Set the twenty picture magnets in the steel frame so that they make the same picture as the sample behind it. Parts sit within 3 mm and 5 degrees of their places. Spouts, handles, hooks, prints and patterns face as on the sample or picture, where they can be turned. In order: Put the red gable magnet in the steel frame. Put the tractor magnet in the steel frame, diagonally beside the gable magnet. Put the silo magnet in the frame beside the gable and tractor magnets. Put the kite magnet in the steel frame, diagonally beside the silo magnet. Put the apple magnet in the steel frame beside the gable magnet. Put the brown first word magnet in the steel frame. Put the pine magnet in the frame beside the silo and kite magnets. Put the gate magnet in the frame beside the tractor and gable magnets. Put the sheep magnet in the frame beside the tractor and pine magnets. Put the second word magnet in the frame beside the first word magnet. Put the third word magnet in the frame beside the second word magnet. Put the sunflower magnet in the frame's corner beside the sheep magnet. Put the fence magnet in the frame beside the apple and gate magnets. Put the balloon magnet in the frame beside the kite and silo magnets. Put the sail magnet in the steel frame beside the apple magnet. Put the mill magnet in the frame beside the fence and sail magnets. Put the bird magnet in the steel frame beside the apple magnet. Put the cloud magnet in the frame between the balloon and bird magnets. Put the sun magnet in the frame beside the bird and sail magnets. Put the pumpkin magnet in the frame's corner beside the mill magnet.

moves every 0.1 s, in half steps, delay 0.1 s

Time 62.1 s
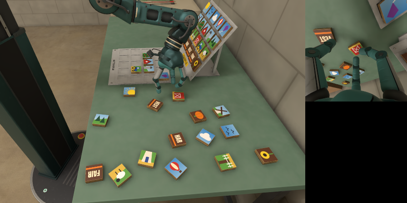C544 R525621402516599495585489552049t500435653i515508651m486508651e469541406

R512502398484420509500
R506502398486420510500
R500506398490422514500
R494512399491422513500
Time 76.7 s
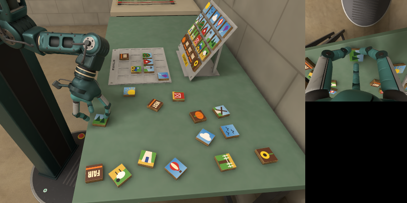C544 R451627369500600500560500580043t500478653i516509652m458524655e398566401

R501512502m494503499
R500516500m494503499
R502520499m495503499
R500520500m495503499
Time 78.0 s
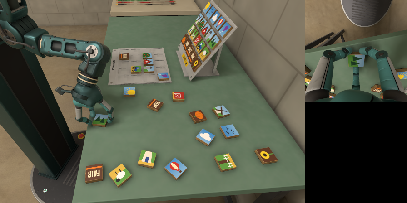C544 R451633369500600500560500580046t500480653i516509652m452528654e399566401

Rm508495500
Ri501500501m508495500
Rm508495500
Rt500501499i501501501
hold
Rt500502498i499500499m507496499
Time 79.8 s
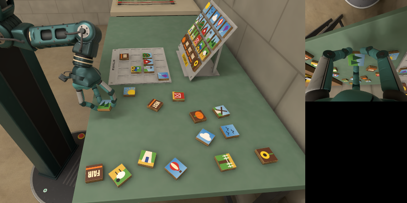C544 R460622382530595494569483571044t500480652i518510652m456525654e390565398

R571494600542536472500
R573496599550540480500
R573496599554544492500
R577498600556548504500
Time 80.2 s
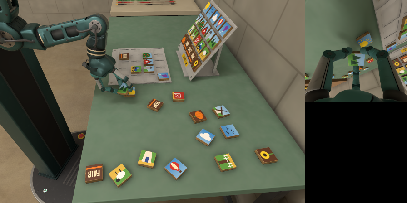C544 R474621402546588509578455544044t500480652i518510652m456525654e396566397

R577502600555552514500
R576506598548556527500
R573510595540556540500
R564514579524550549500
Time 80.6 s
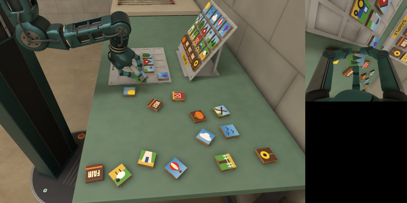C544 R490622424544587524590457492044t500480652i518510652m456525654e415567399

R552518561509542556500
R535518539496528554500
R519514521489514545500
R509506508492506528500
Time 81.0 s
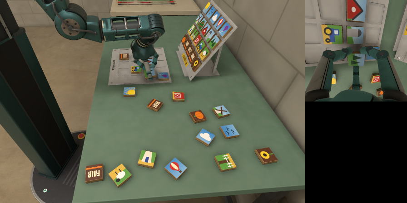C544 R501626438511598519591497459044t500480652i518510652m456525654e449556407

hold
hold
hold
R498508501496498501500
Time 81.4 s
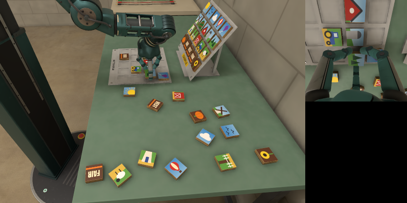C544 R501627439503599516591504458044t500480652i518510652m456525654e453554408

R499516503494498502500
R499514504496498501500
R499510503
R499506498
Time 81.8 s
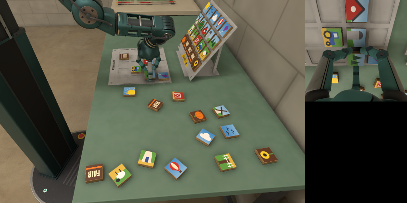C544 R500629439502599514591504459044t500480652i518510652m456525654e454553409

hold
R499502498t500500501i499499501
Ri497498501
Rm505497499
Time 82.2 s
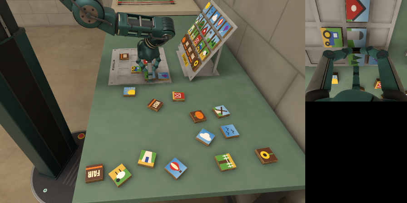C544 R500630439502599513591503459044t500480653i518510652m456525654e454552409

hold
Rt500502498i496498498m492505500
Rt500503497i497498498
Rt500503497i499500499m492505500
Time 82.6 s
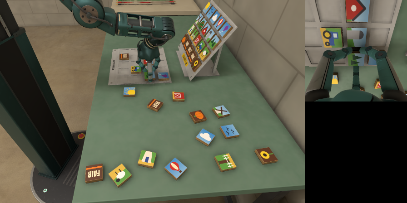C544 R500630439502599513591503459044t500480653i517510654m455526653e454552409

Rt500500499i501501499m492505499
Rt500499501i502501500m492505499
R500500500t500498502
Rm499501500
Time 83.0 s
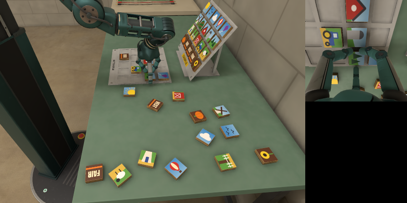C544 R500630439502599513591503459049t500482651i516509652m446531653e454552409

hold
Rm501499500
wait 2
R499482503507500487500
R497464503513500473500
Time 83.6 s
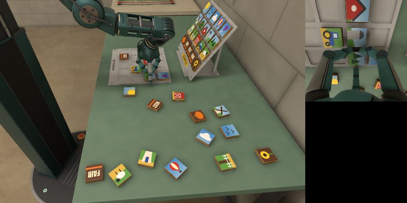C544 R501630439504599514591503459052t500480652i516510652m445532653e451554408

R494446500515502466500
R497426497517504461500
R503418489518510463500
R516428476516526478500
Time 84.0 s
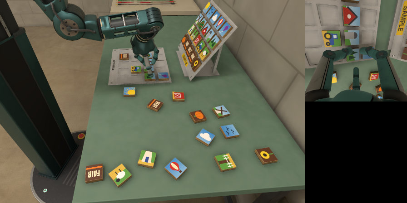C544 R501618439526594524589486457052t500480652i516510652m445532653e437562404

R534450462515544500500
R552478450511562522500
R564498443507576536500
R567506439508582539500
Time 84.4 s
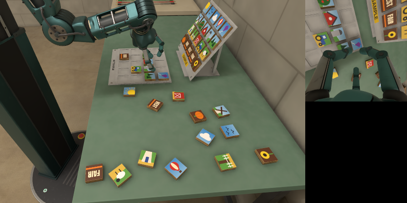C544 R507607432536591522570489430052t500480652i516510652m445532653e434563401

R566506438507584536500
R566506436503584530500
R566506436502584527500
R565506438501582523500
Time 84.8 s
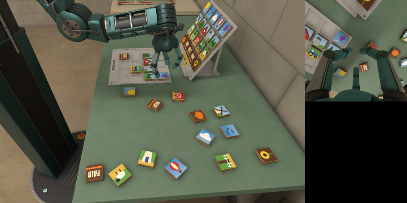C544 R522609417519598509515506401052t500480652i516510652m445532653e448557397

R560504444500576519500
R550504453497562516500
R537504463496546514500
R521502481497526509500
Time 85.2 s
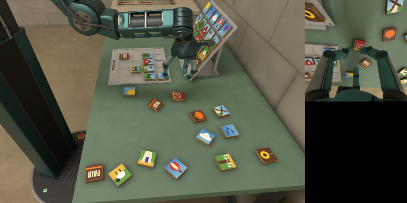C544 R535610405505600502459504409052t500480652i516510652m445532653e459550394

R510502491497512505500
hold
R500500500500500500500
hold
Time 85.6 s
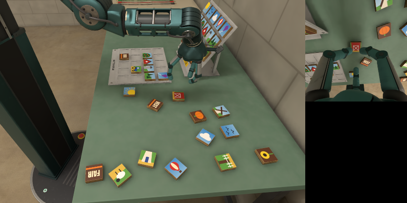C544 R538610402500600500447500415052t500480652i516510652m445532653e463547393

hold
R500502500
R500512500e500514500
R500528500e500530500
R498544501e500540500
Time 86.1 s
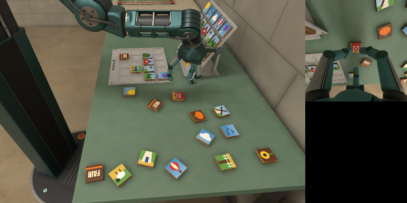C544 R538614402500600500448500415052t500480652i516510652m445532653e463550393

R500550500e500540500
R500548500e500540500
R500542500e500540500
R500534500e500540500
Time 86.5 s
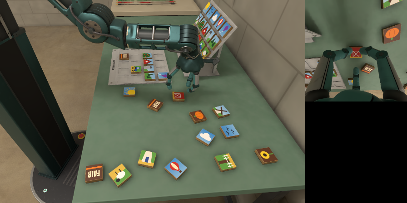C544 R538623402500600500448500415052t500480652i516510652m445532653e463556393

R500520500e498538501
hold
hold
R500500500
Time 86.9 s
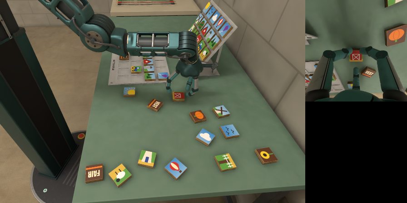C544 R538626402500600500448500415052t500480652i516510652m445532653e463563393

hold
hold
R500516500
R500530500500498500500
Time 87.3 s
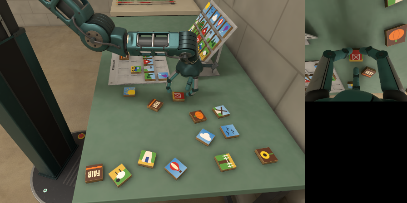C544 R538627402500600500448500415052t500480652i516510652m445532653e463563393

R500530500
R500522500
hold
R500502500
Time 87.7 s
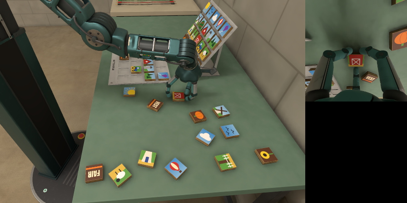C544 R537633402500600500448500414052t500480652i516510652m445532653e464562393

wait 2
Rm508495501
hold
Rm508495500
Rm508495500
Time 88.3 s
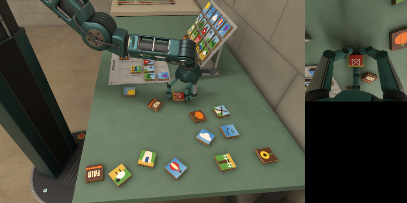C544 R538633402500600500448500414048t500480652i516510652m450529653e464562393

Rm508495500
Rm508495500
Ri501500501m508495500
hold
Rt500501500
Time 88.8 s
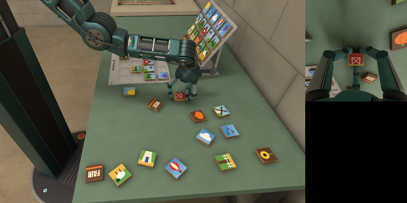C544 R538633402500600500448500414044t500480653i518510653m456526654e464562393

Rm507496499
Rt500502499i499499500
Ri498499499
R500500500
R500490500
R500478500
R497466503
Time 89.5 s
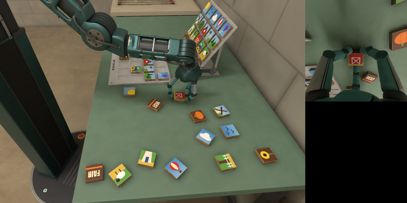C544 R538632402500600500448500414044t500480652i518510653m456525653e464562393

R492460509
R479462525499502498500
R466470544
R449484564499500496500
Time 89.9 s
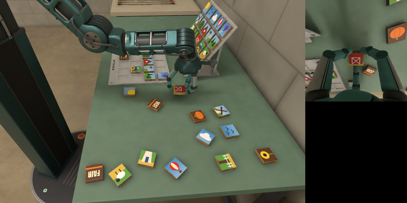C544 R535624405501600500448500415044t500480652i518510653m456525653e460566394

R436496578498500494500
R429500587498498494500
R427500590498498494500
R427500590498496494500
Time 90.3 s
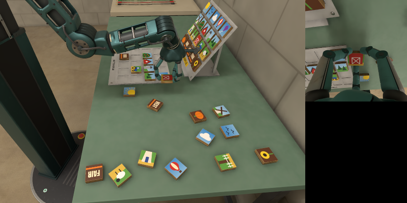C544 R522622421505600499448501414044t500480652i518510653m456525653e445575401

R425502590498496494500
R427502590498494492500
R427502590498494494500
R429506589498492494500
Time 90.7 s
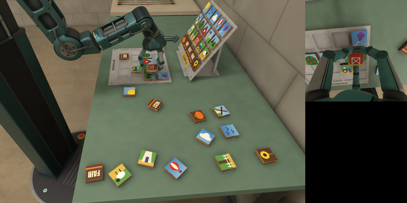C544 R506622441510599497451502413044t500480652i518510653m456525653e431580406

R432512584498492494500
R442516570501494496500
R456516553501494497500
R474512531499496498500
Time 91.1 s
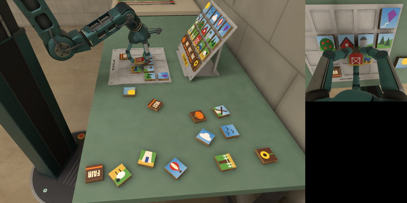C544 R492624459515599496456503410044t500480652i518510653m456525653e422582408

R488508514
R495506506
hold
hold
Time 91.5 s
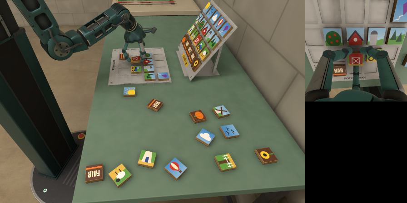C544 R488626464516599496457503410044t500480652i518510653m456525653e421582409

hold
R502508499499500503500
R504514499499500504500
R504514501499500504500
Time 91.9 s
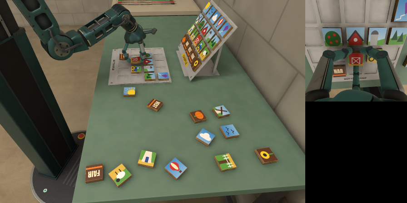C544 R488628463515599495457502410044t500480652i518510653m456525653e421582409

R503510501
R501506502
hold
R498500501
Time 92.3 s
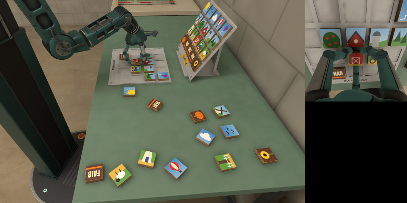C544 R488630464513599495457501410044t500480652i518510653m456525653e422581410

hold
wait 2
Rt500501500m492505500
R500500500
Rm492505500
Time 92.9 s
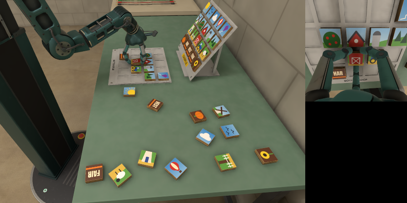C544 R488630464513599495457501410045t500480652i517510653m455526653e422581409

Rm492505499
Ri501500500
Rt500499500m497501499
hold
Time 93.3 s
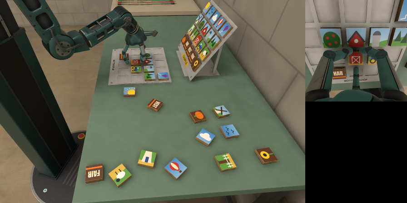C544 R488630464513599495457501410051t500481652i516509652m445532653e422581410

Rm501500500
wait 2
R504492501
R506484500
R505476494
